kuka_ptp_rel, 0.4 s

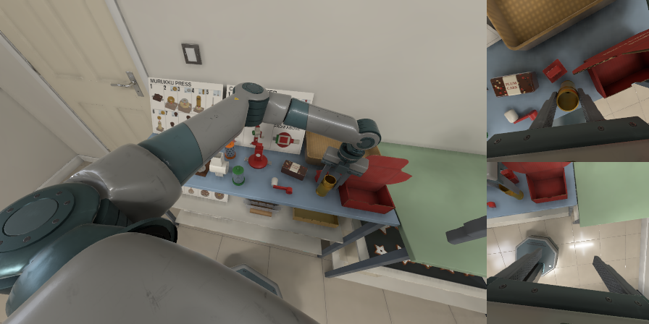R joints 88 72 -66 132 -76 107 -118, 416 -371 281, 0 0 -100, 0 -100 0, 128. L joints 85 2 -98 80 86 -81 76, 602 -94 72, 0 0 -100, -3 -100 0, 50. Torso joints 737. Base. Head 29 50. Camera 123 34 638, 56 31 -77, 48 -88 0

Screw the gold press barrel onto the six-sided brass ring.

R: PTP_REL {A1 0.03, A2 0.04, A3 0.03, A4 0.11, A5 0.05, A6 0.00, A7 0.08}
L: PTP_REL {A1 1.73, A2 0.72, A3 1.50, A4 1.73, A5 1.22, A6 -1.46, A7 2.18}
L: GRIP(47.8)
